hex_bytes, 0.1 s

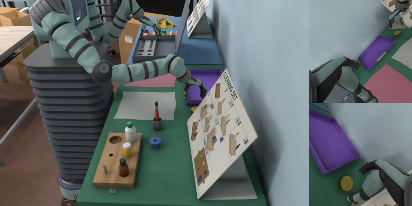R 150 665 1068, 0 100 1, 98 0 19, 64, tips 13 1 104, 20 77 105, 6 78 105. L -47 509 1431, 0 100 0, -100 0 7, 81, tips 13 10 103, 18 -89 104, 3 -90 105. Base. Camera 763, -2 54 84, 100 4 0

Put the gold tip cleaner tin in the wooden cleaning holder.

80283787D800800800331800800800800800800800800800800800800800800800000800800800800800800800800800800800800
